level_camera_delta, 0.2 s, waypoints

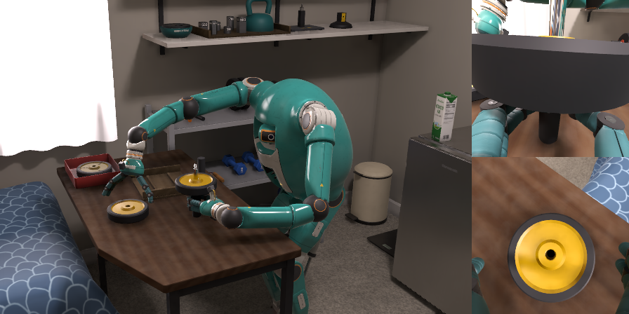R -388 826 1775, -14 91 -40, -94 1 35, 126, tips 0 -94 132, 12 93 134, -12 92 134. L -135 820 1769, -54 9 83, 84 -1 55, 25, tips 0 22 145, 12 -20 146, -12 -20 146. Base. Camera 893, 0 35 94, 100 -1 0

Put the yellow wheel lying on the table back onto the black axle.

R502540500t500509507i500489507m500489508 L500500501500501501485t500477491i500519493m500521492 B500500500
